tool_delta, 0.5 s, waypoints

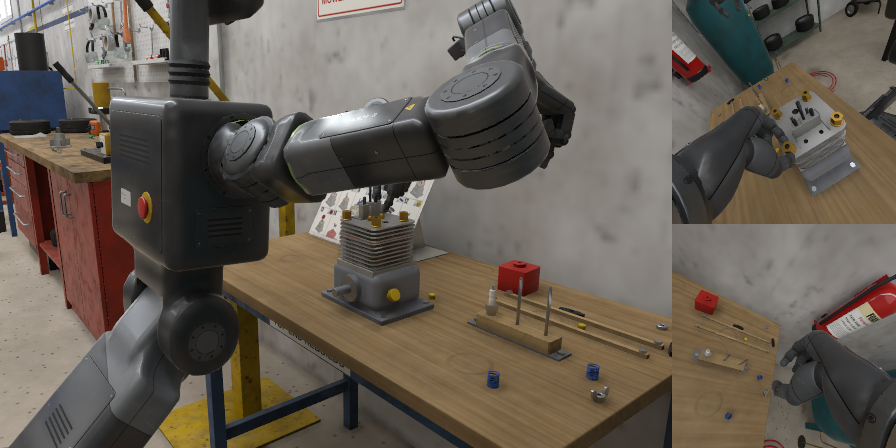R 303 120 870, 0 100 0, 93 0 38, 14, tips 14 27 124, 15 68 125, 7 43 74, -10 40 66, -22 39 59. L 100 266 1235, -22 97 -13, -50 0 86, 8, tips 15 -32 124, 15 -65 126, 7 -45 63, -10 -41 57, -22 -41 52. Base. Camera 1233, 0 24 97, 100 1 0

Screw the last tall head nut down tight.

R500500500500500500500t499499501i500500500m500501500r500500500l500500499 L502501500530500388505t500505500i500499499m500500506r500501504l501501502 B500500500
